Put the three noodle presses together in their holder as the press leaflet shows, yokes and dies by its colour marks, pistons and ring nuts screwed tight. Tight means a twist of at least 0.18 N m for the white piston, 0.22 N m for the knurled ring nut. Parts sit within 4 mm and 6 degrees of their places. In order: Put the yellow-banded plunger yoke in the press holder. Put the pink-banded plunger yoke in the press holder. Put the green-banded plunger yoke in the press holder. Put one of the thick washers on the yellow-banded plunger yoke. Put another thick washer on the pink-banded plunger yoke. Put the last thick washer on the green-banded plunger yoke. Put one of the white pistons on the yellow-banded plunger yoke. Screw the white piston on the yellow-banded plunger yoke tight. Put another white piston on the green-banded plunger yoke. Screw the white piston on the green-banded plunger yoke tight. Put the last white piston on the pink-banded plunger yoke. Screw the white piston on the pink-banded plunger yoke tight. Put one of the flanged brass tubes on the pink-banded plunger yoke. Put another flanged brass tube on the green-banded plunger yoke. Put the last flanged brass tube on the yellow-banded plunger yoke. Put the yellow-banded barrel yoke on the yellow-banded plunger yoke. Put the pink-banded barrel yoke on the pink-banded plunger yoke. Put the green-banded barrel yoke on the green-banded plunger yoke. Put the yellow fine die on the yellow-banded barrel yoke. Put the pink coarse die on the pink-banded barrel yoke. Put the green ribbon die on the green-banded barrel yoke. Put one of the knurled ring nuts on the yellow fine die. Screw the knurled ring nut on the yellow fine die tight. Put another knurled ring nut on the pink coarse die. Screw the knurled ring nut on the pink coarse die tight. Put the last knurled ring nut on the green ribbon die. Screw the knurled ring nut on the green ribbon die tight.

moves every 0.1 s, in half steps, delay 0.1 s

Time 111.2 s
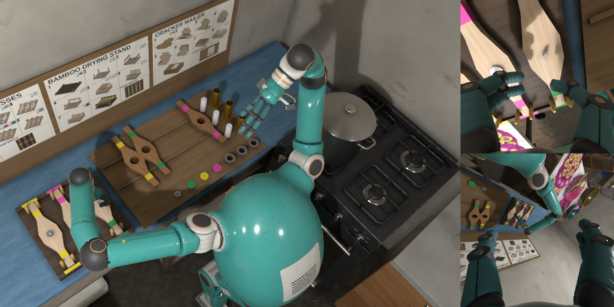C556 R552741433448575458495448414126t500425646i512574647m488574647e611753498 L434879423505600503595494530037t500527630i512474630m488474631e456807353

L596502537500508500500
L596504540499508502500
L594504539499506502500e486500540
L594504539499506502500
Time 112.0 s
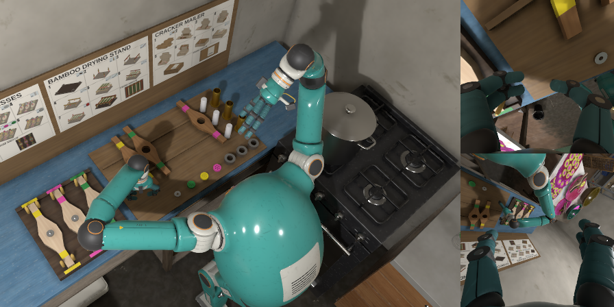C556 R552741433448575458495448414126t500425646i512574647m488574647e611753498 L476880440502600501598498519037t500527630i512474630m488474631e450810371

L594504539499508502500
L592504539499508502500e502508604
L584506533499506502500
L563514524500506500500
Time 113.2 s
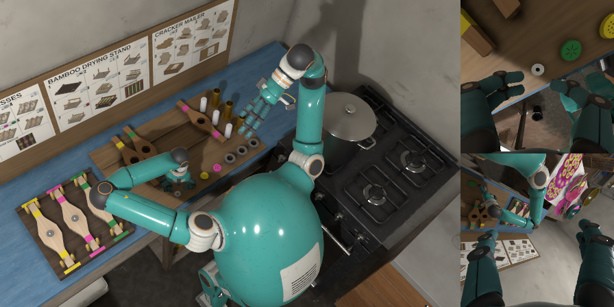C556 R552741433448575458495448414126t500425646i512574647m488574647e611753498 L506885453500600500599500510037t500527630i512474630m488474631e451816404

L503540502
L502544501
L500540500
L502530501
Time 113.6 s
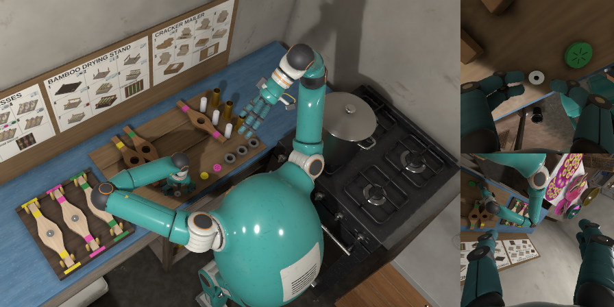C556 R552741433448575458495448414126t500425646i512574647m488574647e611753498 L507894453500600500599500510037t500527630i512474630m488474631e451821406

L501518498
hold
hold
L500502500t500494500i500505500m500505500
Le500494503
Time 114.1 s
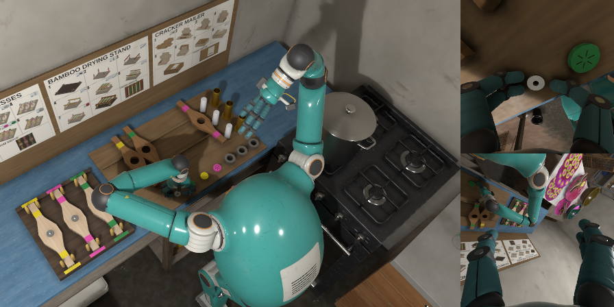C556 R552741433448574458495448414126t500425646i512574647m488574647e611753498 L507897453500600500599500510037t500527630i512474630m488474630e451824407

hold
Li500504500m500504500
Lt500499500i500504500m500504500
Lt500498500i500504500m500504500
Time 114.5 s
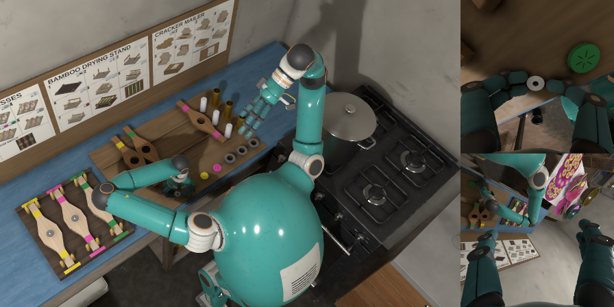C556 R552741433448574458495448414126t500425646i512574647m488574647e611753498 L507897453500600500599500510026t500522629i512479630m488479630e451823407

Lt500497500i500504500m500504500
Li500504501m500504501
Lt500497501i500504501m500504501
Lt500501500i500499500m500499500
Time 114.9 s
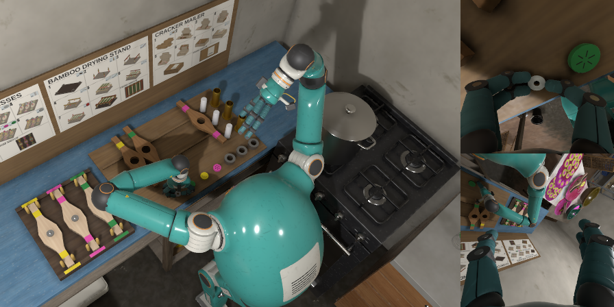C556 R552741433448574458495448414126t500425646i512574647m488574647e611753498 L507897453500600500599500510019t500520629i512483630m488483630e451823407

Lt500499499i500501499m500501499
Lt500498498m500502498
L500498500t500497499i500503499m500503499
L500490500
L498478499
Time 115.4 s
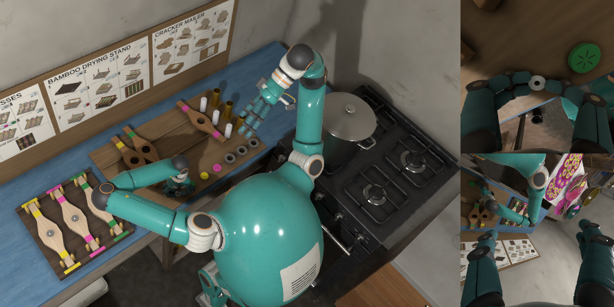C556 R552741433448575458495448414126t500425646i512574647m488574647e611753498 L507897453500600500599500510019t500519629i512484630m488484630e451823407

L497470500t500497499
L481462495
L454456487
L431458481
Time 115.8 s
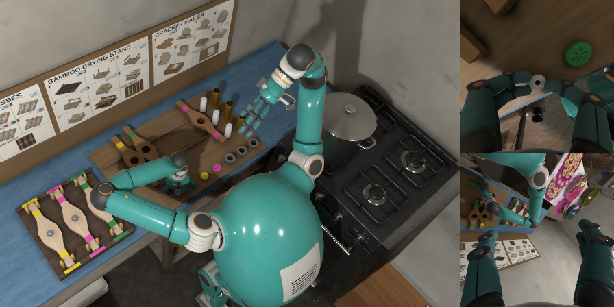C556 R552741433448574458495448414126t500425646i512574647m488574647e611753498 L505891453500600500599500510018t500519629i512484630m488484630e451819404

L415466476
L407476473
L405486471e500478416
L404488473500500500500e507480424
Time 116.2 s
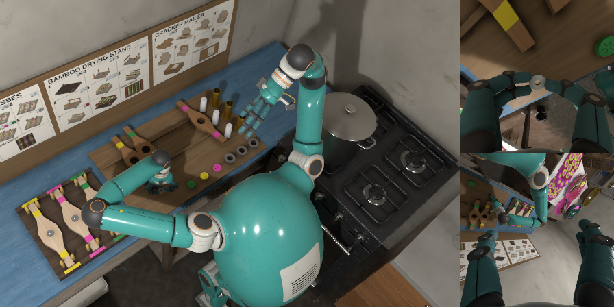C556 R552741433448574458496448414126t500425646i512574647m488574647e611753498 L488883447500600500599500510018t500519629i512484630m488484630e449813385

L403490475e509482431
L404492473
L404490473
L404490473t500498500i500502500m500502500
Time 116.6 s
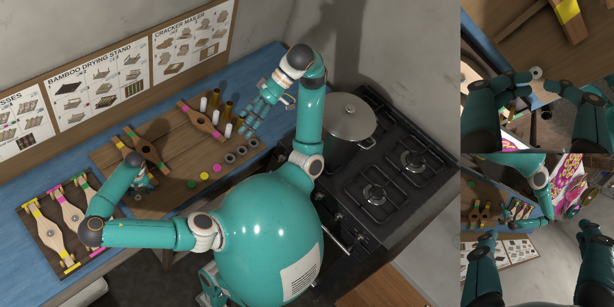C556 R552741433448574458495448414126t500425646i512574647m488574647e611753498 L466881441500600500599500510015t500517628i512486630m488486630e450810370

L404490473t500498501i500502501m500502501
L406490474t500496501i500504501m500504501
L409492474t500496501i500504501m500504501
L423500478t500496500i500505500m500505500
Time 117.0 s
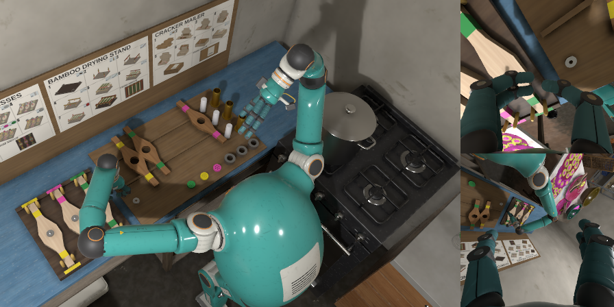C556 R552741433448574458495448414126t500425646i512574647m488574647e611753498 L445879435500600500599500510010t500514629i512488630m488488630e452809362

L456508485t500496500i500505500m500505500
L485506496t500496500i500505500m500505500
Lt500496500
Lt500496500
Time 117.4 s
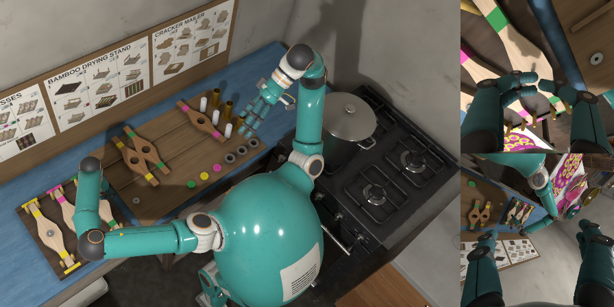C556 R552741433448575458495448414126t500425646i512574647m488574647e611753498 L434879432500600500599500510000t500509629i512494631m488494631e452809361

Lt500500499m500501499
L510492503t500504500i500496500m500497500
L525484507t500513500i500487500m500487500
L547492512t500518501i500482500m500485500
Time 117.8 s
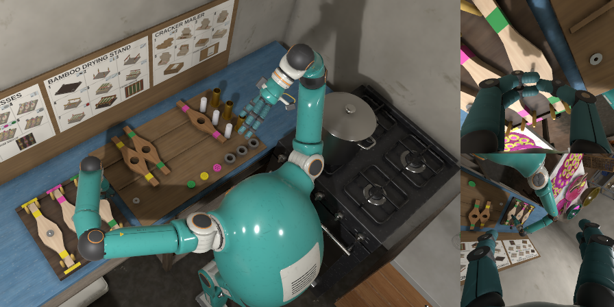C556 R552741433448575458495448414126t500425646i512574647m488574647e611753498 L435878432500600500600500510000t500508629i512495631m488495630e452809361

L569504519t500516501i500484500m500484500
L581512523i500489500m500488500
L585514521
L584516520
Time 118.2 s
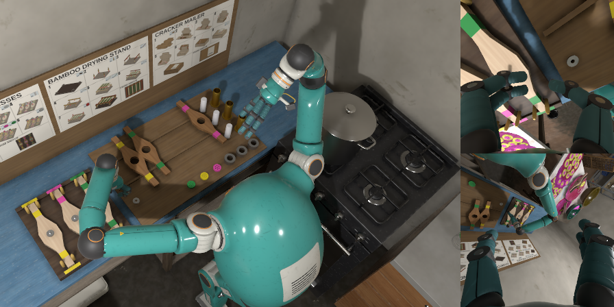C556 R552741433448575458495448414126t500425646i512574647m488574647e611753498 L449878436499600500600501510033t500526630i512477631m488477631e452809363

L578516521
L556520516t500500499
L535524510
L516518505
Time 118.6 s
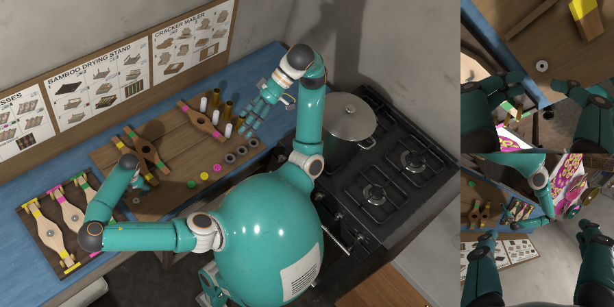C556 R552741433448575458495448414126t500425646i512574647m488574647e611753498 L465882440499600500599501510037t500528630i512474631m488474631e450812369

hold
hold
L497516500e500498503
L499534502
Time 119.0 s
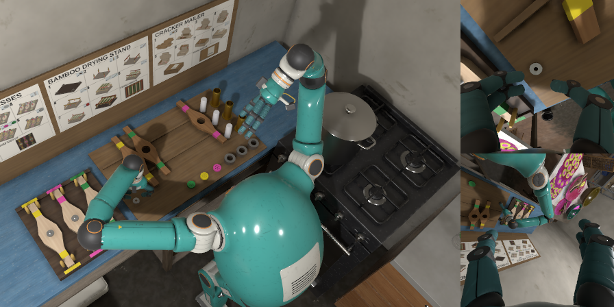C556 R552741433448575458495448414126t500425646i512574647m488574647e611753498 L467885441500600500599500510037t500528629i512474631m488474631e450813370

L500542503
L499544502
L499540502
L500530500
